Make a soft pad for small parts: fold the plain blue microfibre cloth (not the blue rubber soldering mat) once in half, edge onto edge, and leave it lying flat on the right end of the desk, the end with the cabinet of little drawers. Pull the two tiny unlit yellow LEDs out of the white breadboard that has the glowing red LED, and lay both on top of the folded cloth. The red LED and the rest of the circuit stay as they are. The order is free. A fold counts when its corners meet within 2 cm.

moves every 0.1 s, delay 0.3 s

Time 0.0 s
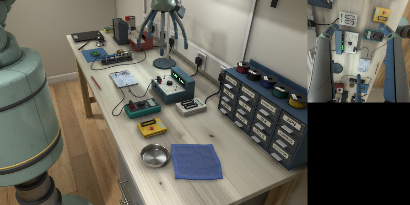C534 R510596498500600500407500536182t500400692i595469692m559581692r441581692l405469692e469499471

hold
R500501499500502500500t500506500i494502500m497495500r503495500l506502500
R501502497500505500500t500512500i489504500m493491500r507491500l511504500
R503503493500509500500t500511500i489504500m493491500r507491500l511504500
R504504490500513500500t500509500i490503500m494491500r506491500l510503500
R505505488500516500500t500506500i490503500m494491500r506491500l510503500
R505506487500518500500t500505500i490503500m494491500r506491500l510503500
R505506486500519500500t500505500i490503500m494491500r506491500l510503500
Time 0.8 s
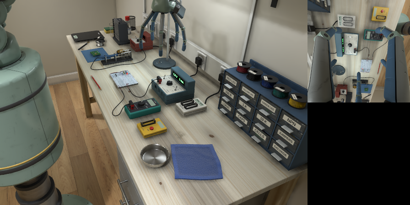C534 R511597495500600500412500548161t500413692i582473692m551570692r449570692l418473692e470500469

R505506486500518500500t500507500i490503500m494491500r506491500l510503500
R504506486500518500500t500508500i489503500m494491500r506491500l511503500
R505506486500519500500t500509500i489503500m493491500r507491500l511503500
R505506486499519500500t500509500i489503500m493491500r507491500l511503500
R506506487499518500500t500509500i489504500m493491500r507491500l511504500
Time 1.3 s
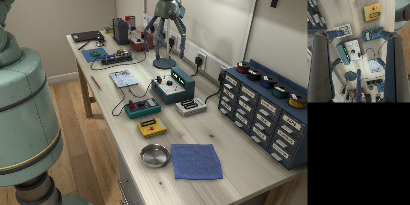C534 R513600488500600500433500574131t500424692i566479692m541556692r459556692l434479692e472500464

R506506487500518500500t500509500i489504500m493491500r507491500l511504500
R505505486500518499500t500509500i489504500m493491500r507491500l511504500
R505506486500518499500t500510500i489504500m493490500r507490500l511504500
R505506486500518500500t500510500i488504500m493490500r507490500l512504500
R505506486500518501500t500510500i488504500m493490500r507490500l512504500
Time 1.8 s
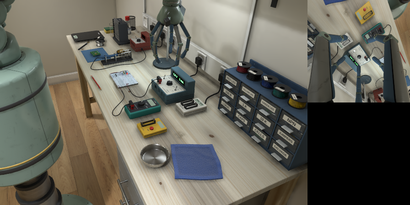C534 R516603481500600500463500593098t500438692i549484692m530542692r470542692l451484692e474501460

R504506486500519500500t500512500i488504500m493490500r507490500l512504500
R504506486500519500500t500512500i488504500m493490500r507490500l512504500
R505506486500518500500t500512500i488504500m492490500r508490500l512504500
R506506486499518500500t500513500i490503500m493491500r507491500l510503500
R505506487499518500500t500513500m496495500r504495500
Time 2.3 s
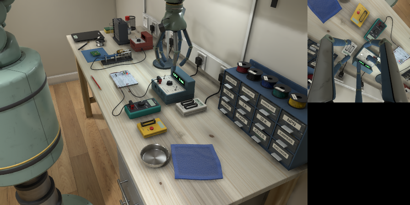C534 R519607473500600500497500600061t500456692i531490692m519527692r481527692l469490692e477503455

R505506487500518500500t500513500i497501500m498497500r502497500
R505507486500518500500t500504499i494502498m496494498r504494498l506502498
R505506486500519500500t500512495i481506492m488483492r512483492l519506492
R505506487500519500500t500504500i501500500m500501500r500501500l499500500
R505506487500518499500t500509498i494502498m496495498r504495498l506502498
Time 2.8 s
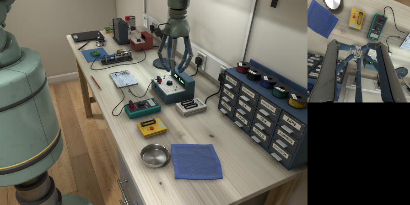C534 R521610466500600500531500595032t500475692i520493692m512517692r488517692l480493691e479505451

R505506487500518499500t500496502i511497504m507509504r493509504l489497504
R504506487500518500500t500498501
R504506487500518500500
R503505491499514500500
R501502496
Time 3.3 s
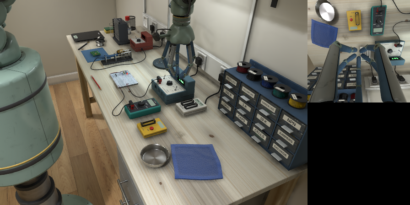C534 R524613458500600500561500579026t500479691i518494690m511515691r489515691l482494690e481508446

R501500500500501500500
hold
hold
hold
R501502495500508500500
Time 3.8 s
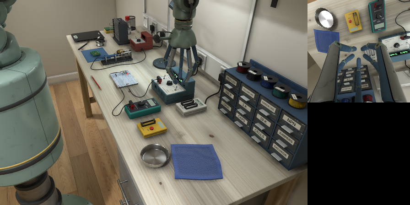C534 R525614456500600500571500571030t500479691i520494691m512517691r488517691l480493691e482509445

R503505490500515500500
R504507489500518500500
R505507490500519500500
R505506490500519500500
R504506490500518500500
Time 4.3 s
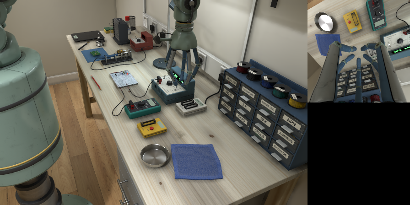C534 R526616453500600500582500557030t500479691i520494691m512517691r488517691l480493691e482511443

R503507490500518499500
R503508489499519500500
R505510487499518500500
R506513484500518500500
R507514481500519499500
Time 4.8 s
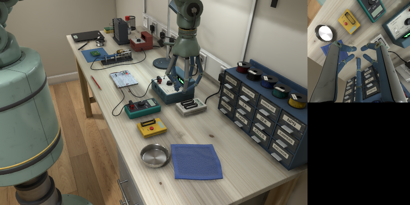C534 R528620447500600500597500525030t500479691i520494691m512517691r488517691l480493691e484515441

R508514481500518499500
R507516482500518500500
R506517482500518500500
R506516484500518499500
R505517485500519500500
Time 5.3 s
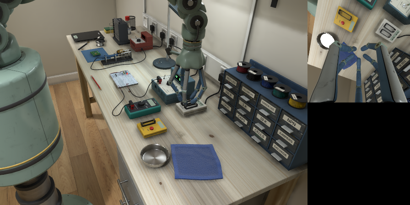C534 R531628438499600500600501491030t500479691i520493691m512517691r488517691l480493691e486524437

R504518485500519500500
R506517486499518499500
R505517486499518499500
R505517486500518500500
R505517486500518500500
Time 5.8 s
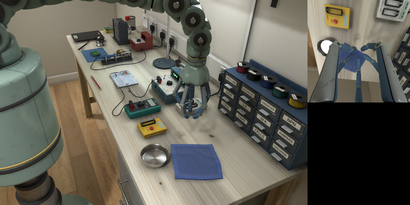C534 R534637429500600500590500457030t500479691i520494691m512517691r488517691l480493691e488535434

R506516487500518499500
R504516488500518500500
R504516488500516500500e506513489
R504511491500512499500e505503491
R502506494500508499500e503499492
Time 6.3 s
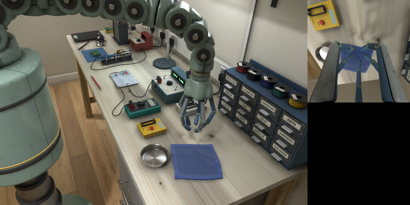C534 R537646422499600500571500429030t500479691i520493691m512517691r488517691l480493691e490547430

R501502497
R501501499
hold
hold
hold
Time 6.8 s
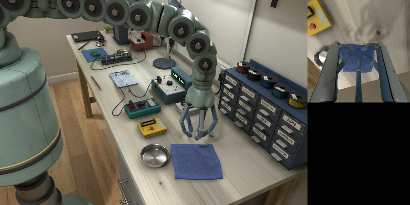C534 R538649419500600500561500421030t500479691i520493691m512517691r488517691l480493691e492548427

R499506499
R498514499
R497520498
R496522499
R495521499500501500500e505506494
R496518500e504502495
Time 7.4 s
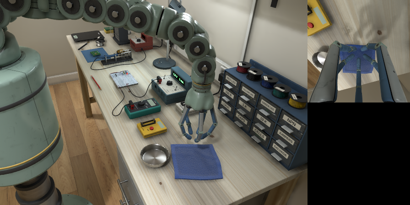C534 R538653419500600500561500421030t500479691i520493691m512517691r488517691l480493691e492551427

R499512499
R499509500e502504496
R500507499e503502496
R500508500
hold
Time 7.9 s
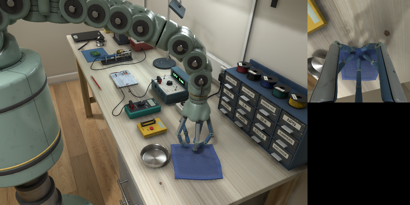C534 R536662419500600500560500420030t500479691i520493691m512517691r488517691l480493691e493555425

Rl499500501
Rm501501501r499501501
hold
Rt500502500i498501500m500500501r500499501l501500501
R499503500t500504501i496501501m498498501r502497501l503501501
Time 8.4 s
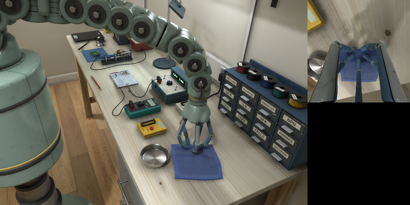C534 R536663418501600500560499420029t500479691i520494691m512517691r488516691l480494691e494555424

R499501500
Rt500505500i496501500m498497500r503496500l504501500
Rt500506500i494502500m497496500r503496500l505501500
Rt500506500m497496500r503496500
Rt500505500i494502500r503496500l504501500
Rt500506499i493502499m497496500r503496500l504501500
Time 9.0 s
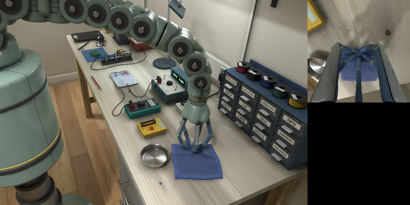C534 R536663418500600500560500420021t500484692i516495692m511514691r490513691l483495691e494554424

Rt500507499i493502499m497496500r503496500l505501500
Ri492503499r503496500
R500502500t500502500m497495500r504495500l505502500
Rt500501499i496501498r504494499l506502499
Rm496494499r505494499l507502499
Rm498498499r502497499l507502499
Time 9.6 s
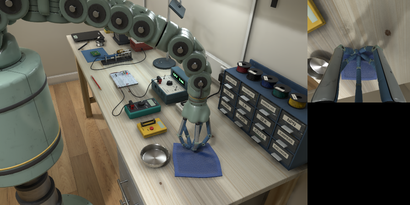C534 R536663418500600500560500420010t500489693i512496694m507510693r494509693l488496693e494554424

Rl507502499
Rr502498498l508503499
R500501500t500506498i492503497m494492497r506492496l508503496
R500495497t500510496i486505494m491487494r510487493l514504493
R501488493500501500500t500512495i483505493m489485493r512484492l516505492
R501480490500502500500
R501478488500502500500m490486493
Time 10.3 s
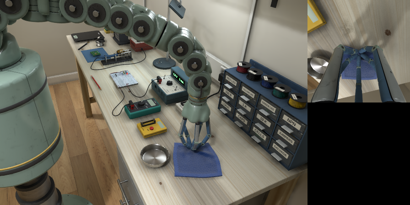C534 R536662418500600500560500420007t500491692i507498691m506509692r494508692l495498691e494553424

R500480483
R500483480
R501488477
R500494477
R500498480
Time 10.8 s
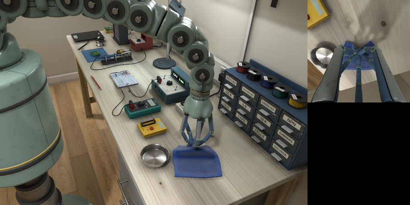C534 R536652410500600500558500419006t500492691i505498690m506509692r495507692l496499690e493544419

R500500485
R500501492e502498491
hold
Rt500503500i503499501m499498499r501498499l497499501
Rt500505500
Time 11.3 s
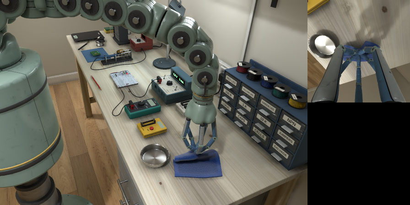C534 R536651401500600500558500419006t500492691i505498690m506509692r495507692l496499690e493544412

hold
Rt500508499
Rt500509499
Rt500510498
Rt500508496i497501499m496494497r505494497l503501499
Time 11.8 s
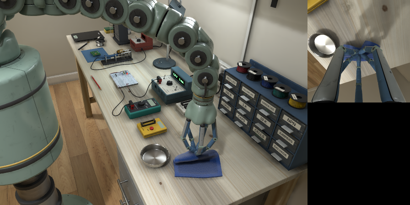C534 R536651401500600500558500419008t500491693i508498691m507510693r494509693l494498691e494543412

Rt500513494i490503496m492488495r509488494l510503496
Rt500516492i485505494m489484492r512484492l515505494
hold
hold
hold
hold
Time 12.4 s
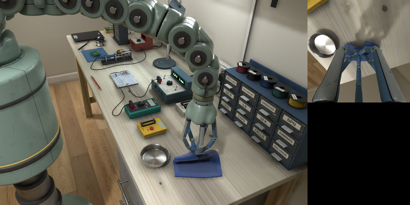C534 R536651401500600500558500419005t500493693i505498690m506509692r495507692l496499691e494543412

hold
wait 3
R500500504
R500501508
R500504508
R500506506
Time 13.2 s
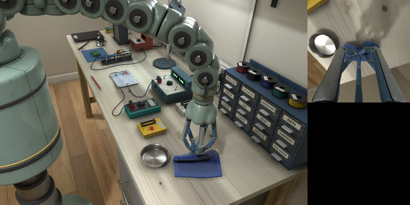C534 R536651401500600500558500419005t500493693i505498691m506509692r495507692l496499691e494543413

R500504503
hold
hold
R500502493
R500505487
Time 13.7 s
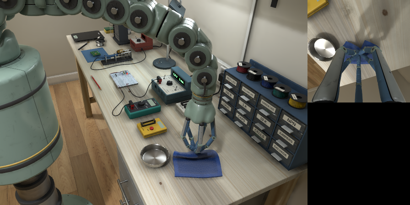C534 R536652404500600500558500419005t500493693i505498691m506509692r495507692l496499691e494544414

R500510483
R500514483
R499516487
R499514493
R500508497
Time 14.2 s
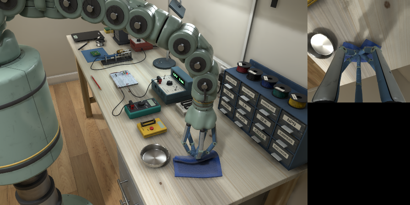C534 R536656398500600500558500419005t500493693i505498690m506509692r495507692l496499691e494549410

hold
hold
hold
R500495504
R500489508
R500486512
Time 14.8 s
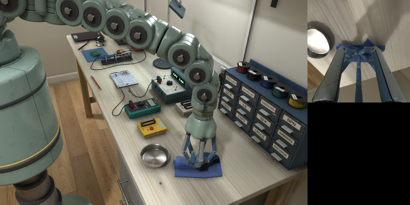C534 R536660396500600500558500419005t500494693i505498690m506509692r495507692l496499691e494553409

R499486513
R500490515
R501497513
R501507503
R500514493
